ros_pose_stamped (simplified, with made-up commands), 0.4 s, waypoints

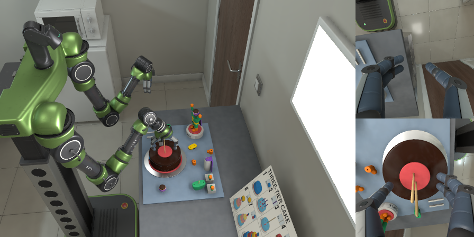R 454 38 122, 1 0 -100, -99 14 0, 89, tips 0 -54 146, 12 52 147, -12 53 147. L 388 477 154, 0 0 -100, 22 97 0, 45, tips 0 31 146, 12 -30 147, -12 -31 147. Base. Camera 435 -959 1370, 6 69 -72, 100 -9 0
right_pose: {position: {x: 0.4541, y: 0.0382, z: 0.1224}, orientation: {x: -0.657, y: 0.754, z: 0.000, w: 0.003}}
right_gripper: {position: 0.0891}
right_thumb: {thumb_x: 0.0000, thumb_y: -0.0536, thumb_z: 0.1456}
right_index: {index_x: 0.0115, index_y: 0.0523, index_z: 0.1468}
right_middle: {middle_x: -0.0115, middle_y: 0.0529, middle_z: 0.1468}
left_pose: {position: {x: 0.3877, y: 0.4766, z: 0.1541}, orientation: {x: -0.113, y: -0.994, z: 0.000, w: 0.001}}
left_gripper: {position: 0.0448}
left_thumb: {thumb_x: 0.0000, thumb_y: 0.0315, thumb_z: 0.1459}
left_index: {index_x: 0.0115, index_y: -0.0304, index_z: 0.1467}
left_middle: {middle_x: -0.0115, middle_y: -0.0305, middle_z: 0.1471}
base: {forward: 0.0000, left: 0.0000, turn_left: 0.000}

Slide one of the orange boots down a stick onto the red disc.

right_pose: {position: {x: 0.4555, y: 0.0377, z: 0.1668}, orientation: {x: -0.647, y: 0.763, z: 0.000, w: 0.002}}
right_gripper: {position: 0.0657}
right_thumb: {thumb_x: 0.0000, thumb_y: -0.0416, thumb_z: 0.1456}
right_index: {index_x: 0.0115, index_y: 0.0398, index_z: 0.1468}
right_middle: {middle_x: -0.0115, middle_y: 0.0419, middle_z: 0.1468}
left_gripper: {position: 0.0451}
left_index: {index_x: 0.0115, index_y: -0.0309, index_z: 0.1467}
left_middle: {middle_x: -0.0115, middle_y: -0.0310, middle_z: 0.1468}
base: {forward: 0.0002, left: 0.0001, turn_left: 0.000}
